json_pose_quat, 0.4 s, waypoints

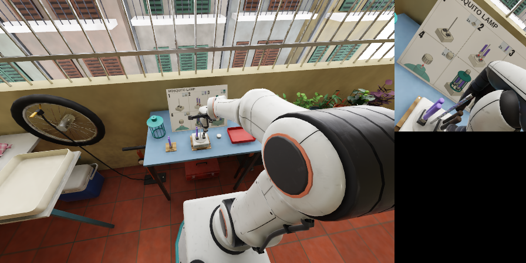R 556 20 1025, 0 0 -100, 100 1 0, 14, tips 22 41 176, 22 90 178, 9 62 105, -14 57 94, -30 55 85. Base. Head -9 49. Camera 18 145 1615, 65 -10 -75, -15 -99 0
{"arm": {"position": [0.556, 0.020, 1.025], "rotation": [0.003, 0.705, 0.709, 0.000], "gripper": 0.014, "thumb": [0.022, 0.041, 0.176], "index": [0.022, 0.090, 0.178], "middle": [0.009, 0.062, 0.105], "ring": [-0.014, 0.057, 0.094], "little": [-0.030, 0.055, 0.085]}, "base": [0.000, 0.000, 0.000], "head": [-0.151, 0.851]}

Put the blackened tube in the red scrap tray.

{"arm": {"position": [0.555, 0.020, 1.025], "gripper": 0.004, "thumb": [0.022, 0.048, 0.176], "index": [0.023, 0.084, 0.178]}, "head": [-0.152, 0.850]}
